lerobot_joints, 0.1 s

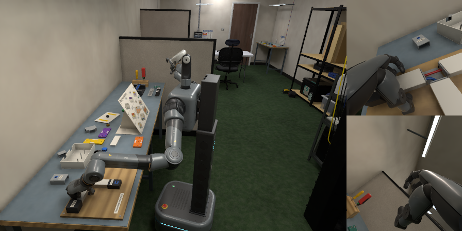R joints -30 48 53 132 4 -50 37, 370 -652 1195, 50 -72 -48, 48 -23 85, 31, tips 17 14 108, 27 79 110, 6 44 75, -13 40 67. L joints -26 56 41 91 77 -66 -2, 368 684 843, 9 -24 -97, -92 -39 1, 37, tips 17 -9 113, 27 -81 113, 6 -44 69, -13 -40 62. Torso joints 581. Base. Camera -262 1305 1626, 26 -87 -42, -96 -29 2
{"right_j1.pos": -30.2, "right_j2.pos": 48.1, "right_j3.pos": 53.1, "right_j4.pos": 131.7, "right_j5.pos": 4.4, "right_j6.pos": -49.8, "right_j7.pos": 37.4, "right_grip.pos": 32, "right_thumb_x.pos": 17.2, "right_thumb_y.pos": 13.9, "right_thumb_z.pos": 108.1, "right_index_x.pos": 26.9, "right_index_y.pos": 78.7, "right_index_z.pos": 109.6, "right_middle_x.pos": 5.6, "right_middle_y.pos": 43.6, "right_middle_z.pos": 74.7, "right_ring_x.pos": -13.1, "right_ring_y.pos": 40.2, "right_ring_z.pos": 67.0, "left_j1.pos": -26.1, "left_j2.pos": 56.4, "left_j3.pos": 40.7, "left_j4.pos": 90.9, "left_j5.pos": 77.2, "left_j6.pos": -65.8, "left_j7.pos": -1.9, "left_grip.pos": 39, "left_thumb_x.pos": 16.9, "left_thumb_y.pos": -9.5, "left_thumb_z.pos": 113.4, "left_index_x.pos": 27.0, "left_index_y.pos": -81.5, "left_index_z.pos": 113.1, "left_middle_x.pos": 5.6, "left_middle_y.pos": -44.4, "left_middle_z.pos": 68.9, "left_ring_x.pos": -13.2, "left_ring_y.pos": -40.2, "left_ring_z.pos": 62.0, "t1.pos": 580.6, "forward.pos": 0.0, "left.pos": 0.0, "turn_left.pos": 0.0}

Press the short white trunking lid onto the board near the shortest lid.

{"right_j1.pos": -30.2, "right_j2.pos": 48.0, "right_j3.pos": 53.1, "right_j4.pos": 131.7, "right_j5.pos": 4.4, "right_j6.pos": -49.7, "right_j7.pos": 37.4, "right_grip.pos": 32, "right_thumb_x.pos": 17.1, "right_thumb_y.pos": 13.8, "right_thumb_z.pos": 108.1, "right_index_x.pos": 27.3, "right_index_y.pos": 79.2, "right_index_z.pos": 109.8, "right_middle_x.pos": 5.6, "right_middle_y.pos": 43.8, "right_middle_z.pos": 74.5, "right_ring_x.pos": -13.2, "right_ring_y.pos": 40.1, "right_ring_z.pos": 66.9, "left_j1.pos": -26.1, "left_j2.pos": 57.1, "left_j3.pos": 41.5, "left_j4.pos": 91.1, "left_j5.pos": 77.6, "left_j6.pos": -66.7, "left_j7.pos": -1.5, "left_grip.pos": 37, "left_thumb_x.pos": 17.0, "left_thumb_y.pos": -10.3, "left_thumb_z.pos": 112.9, "left_index_x.pos": 26.8, "left_index_y.pos": -81.5, "left_index_z.pos": 114.1, "left_middle_x.pos": 5.6, "left_middle_y.pos": -44.0, "left_middle_z.pos": 73.2, "left_ring_x.pos": -13.2, "left_ring_y.pos": -40.2, "left_ring_z.pos": 65.9, "t1.pos": 580.7, "forward.pos": 0.0, "left.pos": 0.0, "turn_left.pos": 0.0}
